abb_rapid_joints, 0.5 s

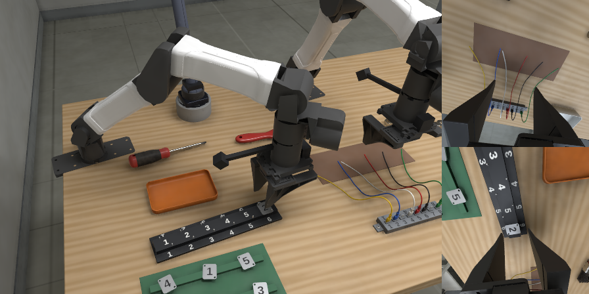R joints 45 50 48 81 91 -42, 399 -7 55, 3 0 -100, -100 5 -3, 48. L joints 1 25 77 78 89 -3, 399 294 109, 0 -2 -100, 8 100 -2, 75. Camera 830 -308 657, -67 32 -67, 43 90 0
T_ROB_R: MoveAbsJ [45.0,50.3,47.6,80.8,91.2,-42.0], vmax, fine, tool0;
T_ROB_R: g_MoveTo 48.0;
T_ROB_L: MoveAbsJ [1.1,24.8,77.0,78.2,89.1,-3.2], vmax, fine, tool0;
T_ROB_L: g_MoveTo 75.0;

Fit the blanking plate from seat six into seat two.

T_ROB_R: MoveAbsJ [44.9,51.5,47.6,79.2,90.6,-42.3], vmax, fine, tool0;
